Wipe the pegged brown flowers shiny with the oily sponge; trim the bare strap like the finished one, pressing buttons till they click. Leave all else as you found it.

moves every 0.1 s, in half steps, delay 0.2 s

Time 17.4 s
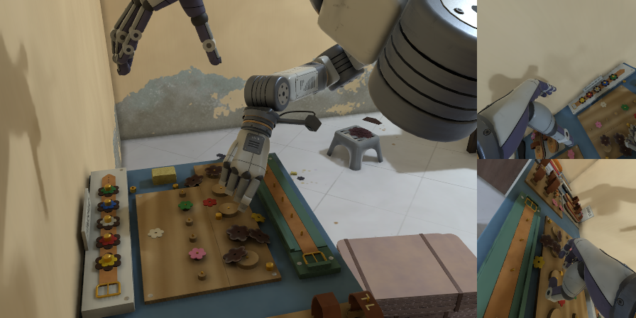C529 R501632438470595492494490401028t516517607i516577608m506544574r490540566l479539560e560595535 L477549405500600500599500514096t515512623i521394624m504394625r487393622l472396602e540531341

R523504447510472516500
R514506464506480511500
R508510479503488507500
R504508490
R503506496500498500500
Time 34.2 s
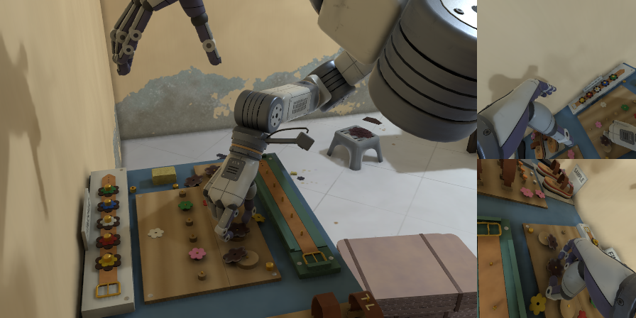C529 R497637426500600500447500415025t516519607i516574608m506545563r490543556l478542551e551601516 L477549405500600500599500514096t515512623i521394624m504394625r487393622l472396602e540531341

R502500498
R504500501
R502500500
R500502500
hold
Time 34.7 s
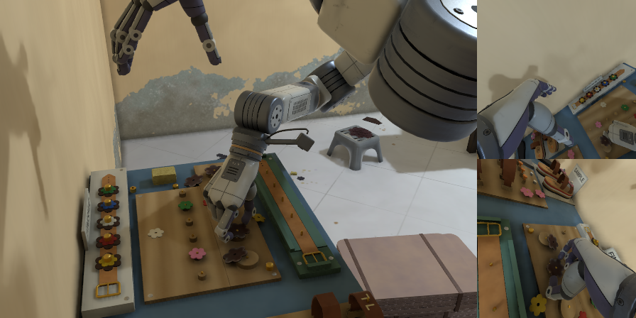C529 R497637425500600500447500415025t516519607i516574608m506545563r490543556l478542551e551601516 L477549405500600500599500514096t515512623i521394624m504394625r487393622l472396602e540531341

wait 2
Rt500503499i500496499
R500500500t500501500i500499500
Rt499499500i500501500
Rt498497501i500503500
hold
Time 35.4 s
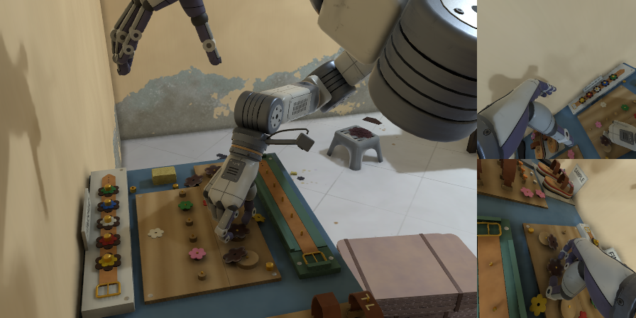C529 R497637425500600500447500415025t516519607i516574608m506545563r490543556l478542551e551601516 L477549405500600500599500514096t515512623i521394624m504394625r487393622l472396602e540531341

Rt501499500i500503500m500500502r500499501l500499501
Rm500499505r500499502
Rt501500499m500500506r500498506l500499504
R500498500m500500506r500499504l500499504
R500492500m500500506l501499506
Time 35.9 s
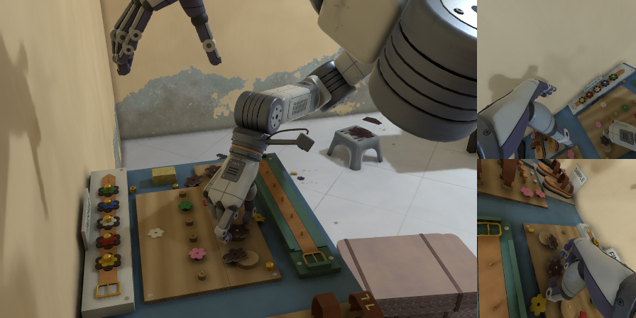C529 R497637425500600500447500415028t516517607i516577608m506544567r490541558l478540552e551601516 L477549405500600500599500514096t515512623i521394624m504394625r487393622l472396602e540531341

R498484498500500498500i500500499m500499505r500498503
R496476485498500489500r500498503l501499504
R497474469496500477500r500499503l500500502
R494480450493500466500r500500502
R494490438492500462500
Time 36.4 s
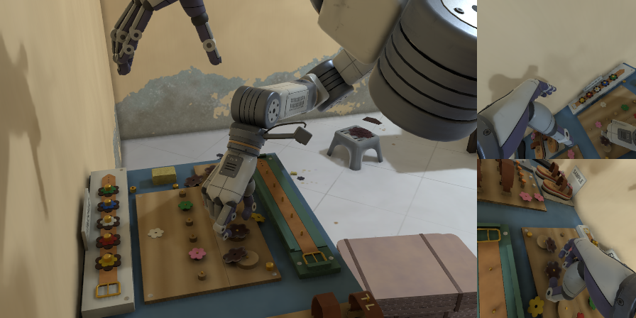C529 R497633423507600498447502415029t516517607i516577607m506543574r490539564l479539559e548600513 L477549405500600500599500514096t515512623i521394624m504394625r487393622l472396602e540531341

R496498440493500466500r500501501
R498504453494500473500r500501501
R499508471497500483500
R498510486497500491500
hold
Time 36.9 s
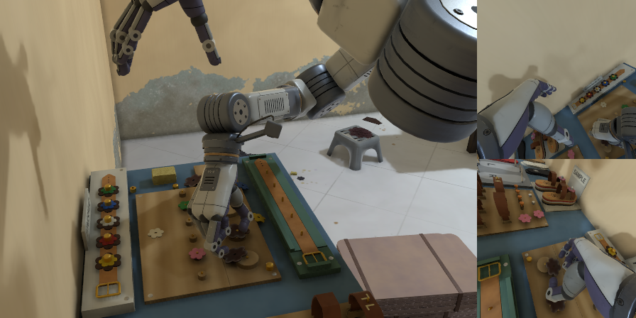C529 R497632410532595493449511415029t516517607i516577607m506543574r490540565l478539559e542598500 L477549405500600500599500514096t515512623i521394624m504394625r487393622l472396602e540531341

R500504498
R500502500500502500500
hold
hold
hold
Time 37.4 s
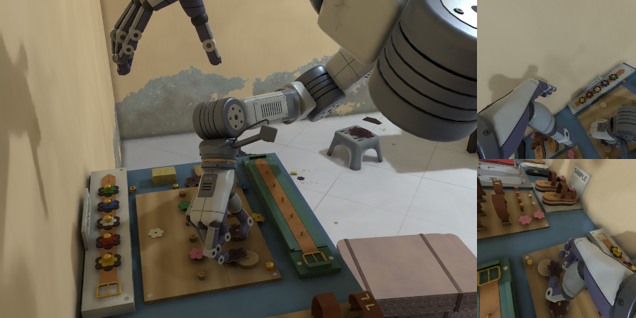C529 R497633409534594493449512415029t516517607i516577607m506543574r490540566l478539559e541598498 L477549405500600500599500514096t515512623i521394624m504394625r487393622l472396602e540531341

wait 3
R500508500
R500514500500498500500
R502518500
R500516500
R500514500
R500510500
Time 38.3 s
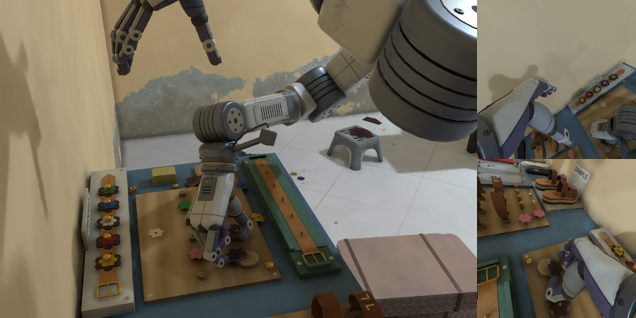C529 R497635409534594493450512414029t516517607i516577607m506543574r490540566l478539559e542599497 L477549405500600500599500514096t515512623i521394624m504394625r487393622l472396602e540531341

R500506500
R500504500
hold
hold
hold
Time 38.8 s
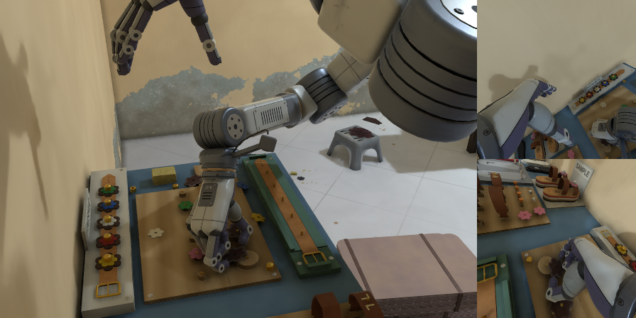C529 R497638409534594493450512414029t516517607i516577607m506543574r490540566l478539559e543599497 L477549405500600500599500514096t515512623i521394624m504394625r487393622l472396602e540531341

Rt501505500i500495501
hold
Ri500495500
Rt500500499i500499499
Rt500503499i501497498m500500498r500500499l501500499
Rm500500497r500500497l501500497
Rt500504499i501496499m500500497
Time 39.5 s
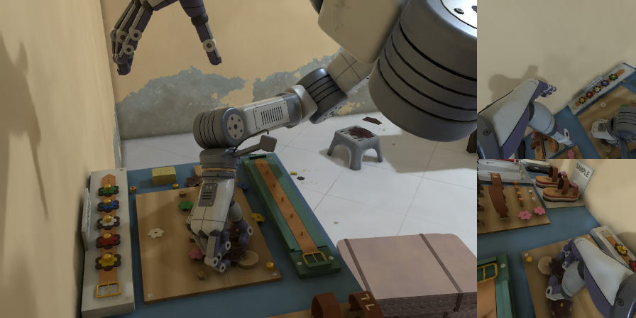C529 R497638409534594493450512414025t516519607i516574608m506543574r490540566l478539559e543599497 L477549405500600500599500514096t515512623i521394624m504394625r487393622l472396602e540531341

Rt500505499m500500497r500500497
Ri500496499m500500497r500500497l500500498
Rm500500497l500500498
Rm500500497r500500497l500501498
R500500500m500500497r500500497l500501498
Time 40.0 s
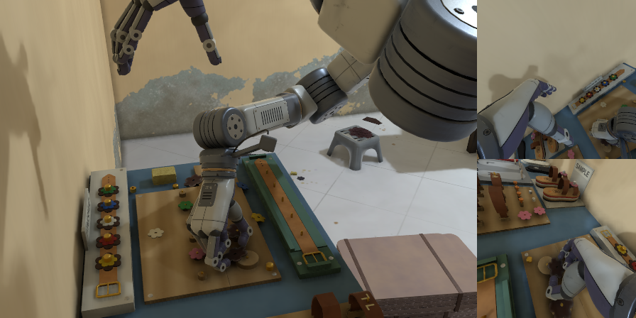C529 R497638409534594493450512414024t516520606i517574607m506544570r491540562l479539556e543599497 L477549405500600500599500514096t515512623i521394624m504394625r487393622l472396602e540531341

R500496500
R500492498m500500497r499501498l500501498
R501490496501502504500
R503490494504502511500
R505492495509504520500m500501498r500501499l500501498
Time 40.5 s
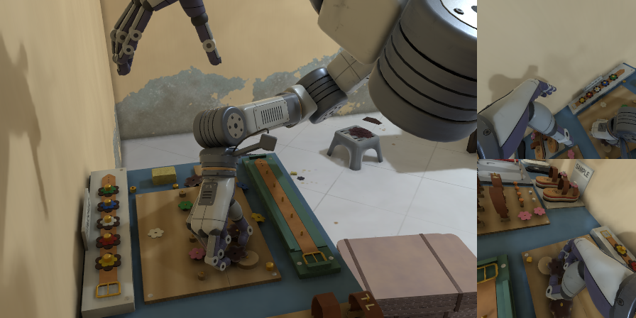C529 R497637409534594493449512415023t516520606i517574607m506544565r490540558l479541553e542599497 L477549405500600500599500514096t515512623i521394624m504394625r487393622l472396602e540531341

R505492495512506526500
R505492495511508532500t500505499i500495500r500501499
R507492493511508532500
R507492493510506528500
R505494495509504522500
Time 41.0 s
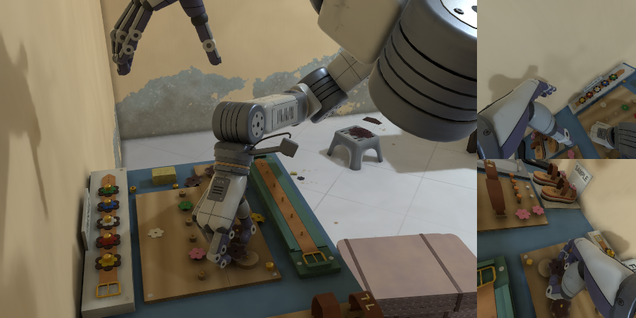C529 R497635408517599499444509417024t516520606i517573607m506545562r490542557l478542551e543600499 L477549405500600500599500514096t515512623i521394624m504394625r487393622l472396602e540531341

R503496496506502515500t501505499i501495498m500500501r500501500l500500501
R501496496503502509500
hold
R500498498
hold
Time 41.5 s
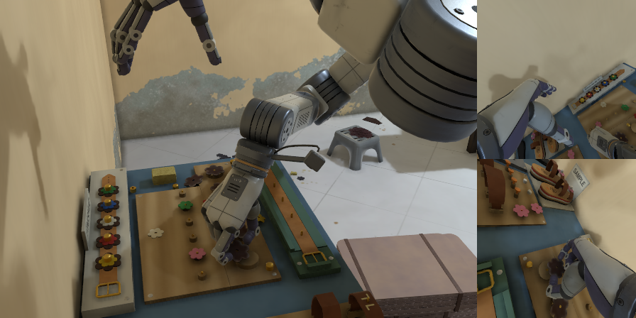C529 R498633407499600505440503420022t517521607i517573608m506545563r490542556l478542551e544601499 L477549405500600500599500514096t515512623i521394624m504394625r487393622l472396602e540531341

hold
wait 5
R510504502
R518508503
R522512504
R518510503
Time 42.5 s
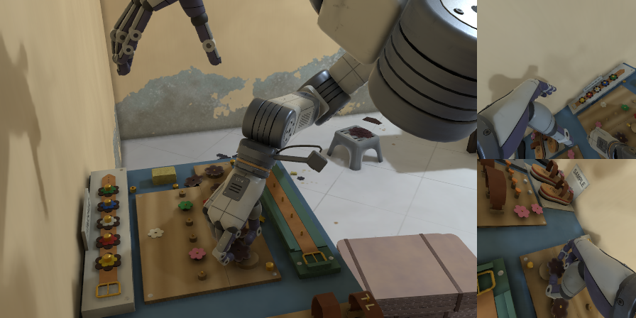C529 R499634407499600505440503420022t517521607i517573608m506545563r490543556l478542551e545601499 L477549405500600500599500514096t515512623i521394624m504394625r487393622l472396602e540531341

R512512502
R506512501
R502510500
R498506502t500504499i501496499m500500499r500501499l501500499
Rt500503500i500498500
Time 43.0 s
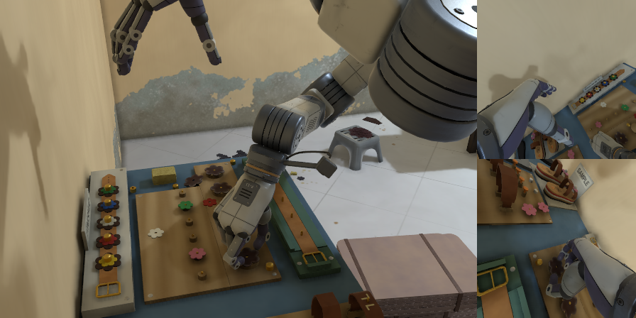C529 R502636407499600505440503420018t517524606i517569606m506545563r490543556l478542551e547603500 L477549405500600500599500514096t515512623i521394624m504394625r487393622l472396602e540531341

R496502499
R498502498t500502500i500498501
R501502496t500502500m500500501r500500501l500499501
R502502498i500498501m500500502r500499501
R502504502t500503499i500498500r500499502l500499502
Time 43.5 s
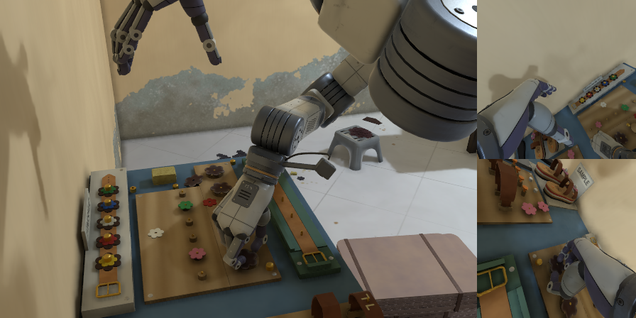C529 R502637407499600505440503420012t517528606i518565606m506545563r490543556l478542551e547603500 L477549405500600500599500514096t515512623i521394624m504394625r487393622l472396602e540531341

R502504502m500500502
Ri500497500
hold
Rt501503499
hold
hold
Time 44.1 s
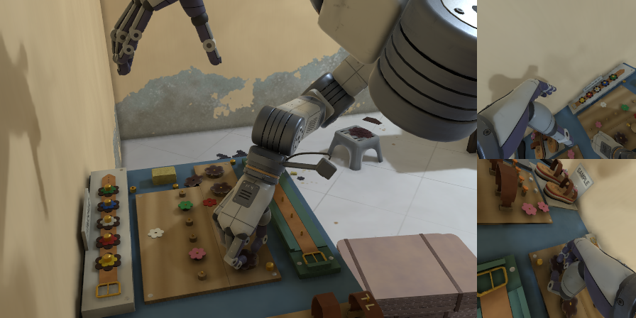C529 R502637407499600504440503420011t517529606i518565606m506545565r490542558l478541553e547603500 L477549405500600500599500514096t515512623i521394624m504394625r487393622l472396602e540531341

R498500500t500502500i500498500
R498494498502500500500t499500500i500499500
R495484493508500499500t500497500i500502500
R493478491512500498500t499489501i499512501m500499503r500500502l500500502
R493480491511500498500t498487502i498513501m500499505
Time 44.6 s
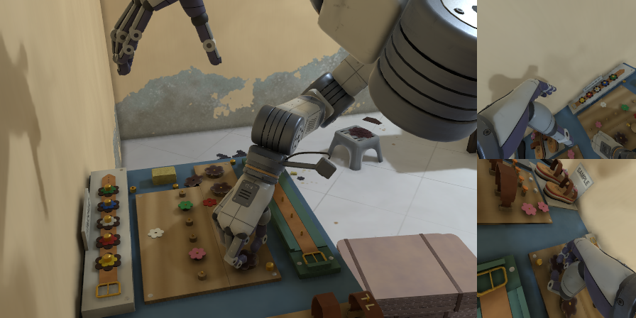C529 R502636407499600506440504420009t517530606i518563606m506545565r490542558l478541553e546602499 L477549405500600500599500514096t515512623i521394624m504394625r487393622l472396602e540531341

R497488495t498491501m500500506r500497504l501497503
R498494498m500500506r500498504l501498503
Rt500499499r500498504l501499503
Rl500500502
Rt501499499m500500501r500500502l500500502
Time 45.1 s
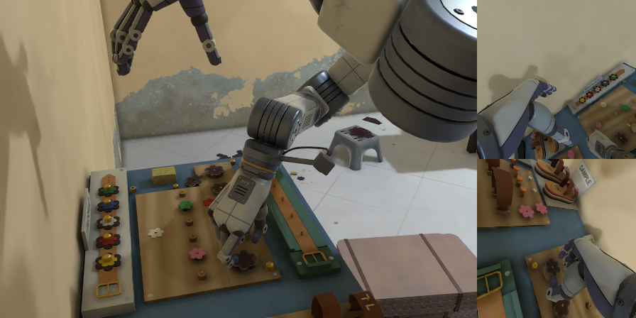C529 R500632406500599511440509421028t515517607i516576607m506544571r490540562l479539556e543600495 L477549405500600500599500514096t515512623i521394624m504394625r487393622l472396602e540531341

Rr500500502l500500502
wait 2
R498502500501500496500
R496504497500500490500
R497506495498500489500
R498510498
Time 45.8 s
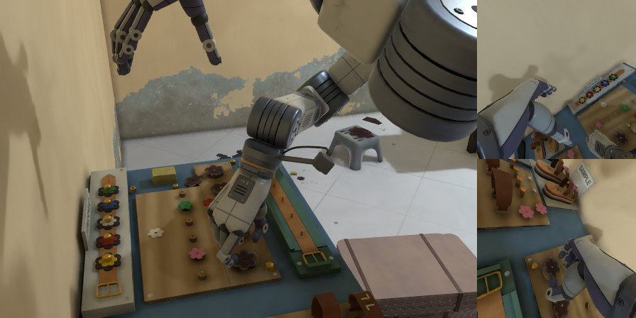C529 R500632406501599511440510421028t516517607i516577607m506544574r490540566l479539559e543600495 L477549405500600500599500514096t515512623i521394624m504394625r487393622l472396602e540531341

R500512500
R500512502
R500510500
R500510500
R500508500
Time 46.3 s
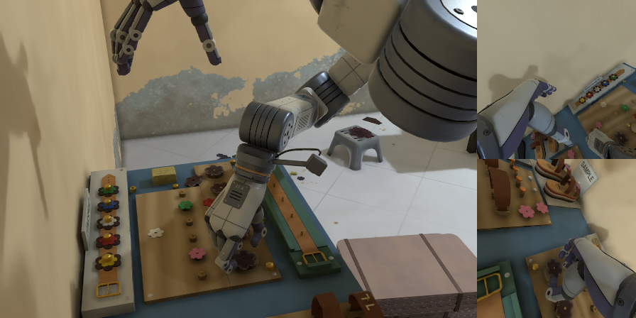C529 R500635405506599510441512420028t516517607i516577607m506544574r490540566l479539559e543600494 L477549405500600500599500514096t515512623i521394624m504394625r487393622l472396602e540531341

R500508500
hold
hold
hold
Rt501505500i501495500
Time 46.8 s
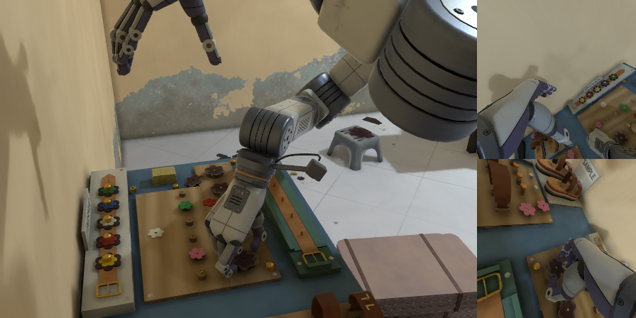C529 R500637405506599510441512420028t516517607i516577607m506544574r490540566l479539559e544601494 L477549405500600500599500514096t515512623i521394624m504394625r487393622l472396602e540531341

hold
hold
Rt500503500i500495500
Rt499500499i500498499
Rt499503499i500496499m500500497r500501498l500501498
Ri501496498r500500497l501500497
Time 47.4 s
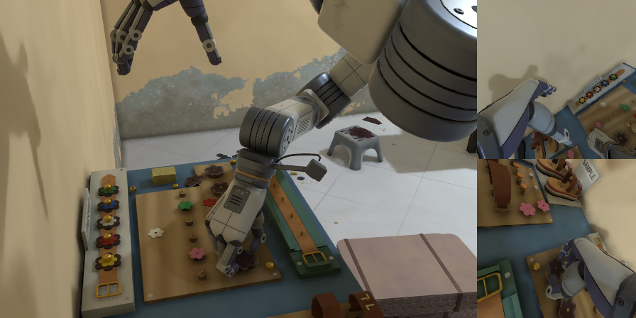C529 R500637405506599510441512420023t517520607i517573608m506544574r490540566l479539559e544601494 L477549405500600500599500514096t515512623i521394624m504394625r487393622l472396602e540531341

Rt501505499i501495499m500500497l501501497
Ri501494498m500500497r500500497l501501498
Rm500500497r500500497l500500498
Rm500500497l500500498
Rm500500497r500500497l500500498
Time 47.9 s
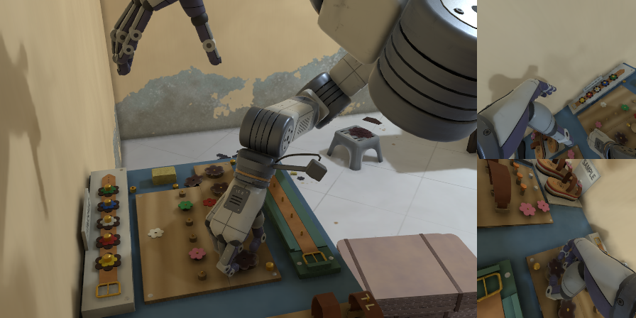C529 R500637405506599510441512420023t517520607i517573608m506544570r490540563l479540556e544601494 L477549405500600500599500514096t515512623i521394624m504394625r487393622l472396602e540531341

R500496502
R498492502m500500497r500501497l500501498
R495490503496500501500
R493488503493500505500t499505498m500500497l500501498
R493490505488500508500m500501498r499501499
